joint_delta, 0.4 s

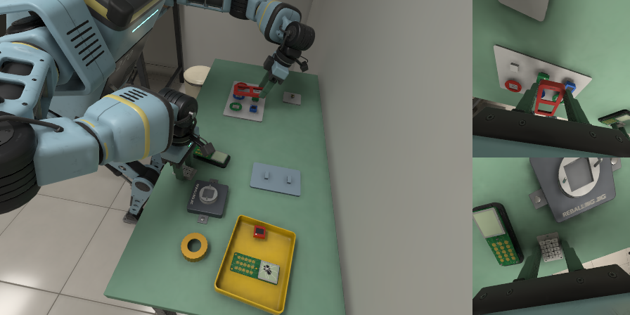R joints -45 113 60 138 79 -74 82, 358 -282 776, 1 0 -100, -19 -98 0, 42. L joints 117 18 -86 72 -77 101 -117, 530 87 831, -37 -4 -93, 11 -99 -1, 50. Torso joints 322. Base. Camera 527 -682 1313, -5 66 -75, 98 17 9

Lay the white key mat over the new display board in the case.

R500500500500500500500489 L500500500500500500500495 B500500500
